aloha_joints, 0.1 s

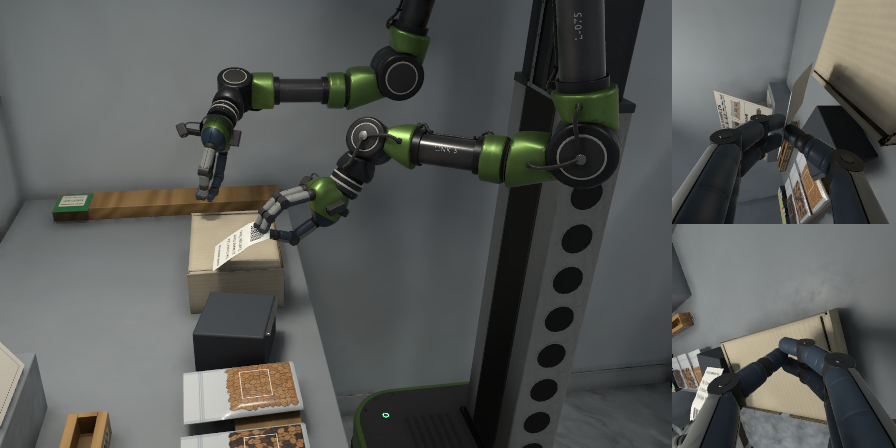R joints 1 7 84 68 -72 90, 576 -71 945, 25 43 -87, -20 -85 -48, 0, tips 0 -5 144, 12 4 146, -12 4 146. L joints -34 -21 109 -29 -68 58, 471 143 969, 92 29 -26, -25 -7 -97, 0, tips 0 7 144, 12 -6 147, -12 -7 146. Torso joints 765. Base. Camera 536 1115 1463, -17 -88 -45, -98 17 3
[-0.599, -0.361, 1.902, -0.512, -1.185, 1.011, 0.00, 0.000, 0.007, 0.144, 0.012, -0.006, 0.147, -0.012, -0.007, 0.146, 0.018, 0.115, 1.466, 1.189, -1.262, 1.566, 0.00, 0.000, -0.005, 0.144, 0.012, 0.004, 0.146, -0.012, 0.004, 0.146, 0.765, 0.000, 0.000, 0.000]

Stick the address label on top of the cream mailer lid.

[-0.794, -0.192, 1.772, -0.566, -1.345, 1.223, 0.00, 0.000, 0.002, 0.142, 0.012, 0.000, 0.143, -0.012, -0.002, 0.144, 0.019, 0.114, 1.467, 1.190, -1.262, 1.566, 0.00, 0.000, -0.004, 0.144, 0.012, 0.002, 0.145, -0.012, 0.003, 0.146, 0.765, 0.000, 0.000, 0.000]
